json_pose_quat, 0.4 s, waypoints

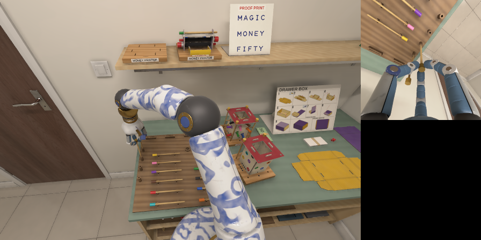R 505 347 987, 7 5 -100, -14 99 4, 14, tips 0 -12 147, 14 8 147, -14 8 147. Base. Head -2 43. Camera 23 149 1564, 73 -2 -68, -3 -100 0
{"arm": {"position": [0.505, 0.347, 0.987], "rotation": [0.037, -0.068, 0.997, 0.025], "gripper": 0.014, "thumb": [0.000, -0.012, 0.147], "index": [0.014, 0.008, 0.147], "middle": [-0.014, 0.008, 0.147]}, "base": [0.000, 0.000, 0.000], "head": [-0.028, 0.752]}

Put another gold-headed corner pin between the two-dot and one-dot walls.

{"arm": {"gripper": 0.000, "thumb": [0.000, -0.001, 0.141], "index": [-0.001, -0.001, 0.138], "middle": [0.001, -0.001, 0.138]}}
